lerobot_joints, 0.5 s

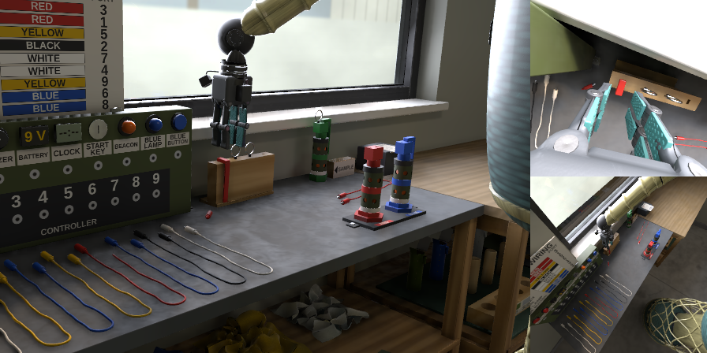R joints 110 35 39 87 -69 -52 46, 842 -294 166, 4 0 -100, -14 -99 0, 36. Torso joints 845. Base. Camera 5 784 423, 54 -80 -24, -82 -57 5
{"j1.pos": 110.3, "j2.pos": 34.8, "j3.pos": 38.7, "j4.pos": 86.6, "j5.pos": -68.9, "j6.pos": -52.0, "j7.pos": 45.6, "grip.pos": 32, "t1.pos": 845.2, "forward.pos": 0.0, "left.pos": 0.0, "turn_left.pos": 0.0}

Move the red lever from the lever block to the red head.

{"j1.pos": 107.7, "j2.pos": 33.6, "j3.pos": 38.5, "j4.pos": 83.8, "j5.pos": -68.3, "j6.pos": -50.5, "j7.pos": 44.4, "grip.pos": 22, "t1.pos": 845.3, "forward.pos": 0.0, "left.pos": 0.1, "turn_left.pos": 0.0}
